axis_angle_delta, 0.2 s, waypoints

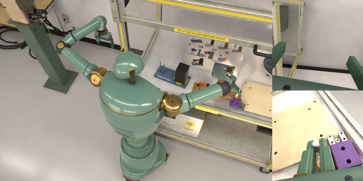R 482 -580 95, -8 -86 -51, -100 9 1, 8. L 351 396 289, 0 0 -100, 0 100 0, 110. Base. Camera -584 -421 1539, 45 29 -84, 45 -89 -7

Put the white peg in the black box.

right position: -0.4 7.4 7.7; rotation: 0.23 0.81 0.53 23.3; gripper: 0.0
left position: 0.0 0.1 0.1
base: 0.0 0.0 0.0
